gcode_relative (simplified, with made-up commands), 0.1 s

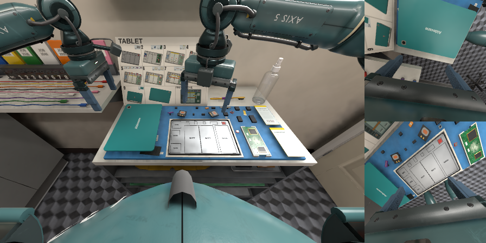R 405 -65 166, 0 0 -100, -38 -92 0, 110. L 456 257 157, 0 -1 -100, -100 0 0, 110. Base. Head 0 46. Camera 110 0 388, 70 0 -72, 0 -100 0

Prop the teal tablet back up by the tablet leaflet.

T1 G91 G1 X0.9 Y17.3 Z-3.6 A-0.1 B0.0 C-8.3 S110.0
T2 G91 G1 X4.9 Y5.7 Z-17.4
